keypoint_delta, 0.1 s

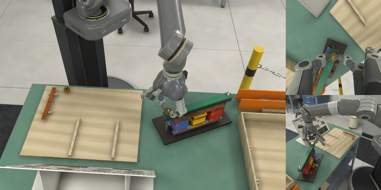R 99 829 668, 0 100 0, -62 0 79, 20, tips 0 -23 175, 30 105 172, 0 20 177, -30 99 175. Base. Camera 1795, 1 75 66, 100 -1 0

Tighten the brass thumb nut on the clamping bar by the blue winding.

R501500501494500490505500508t500498500i500497501m500502500r500501500 B500500500
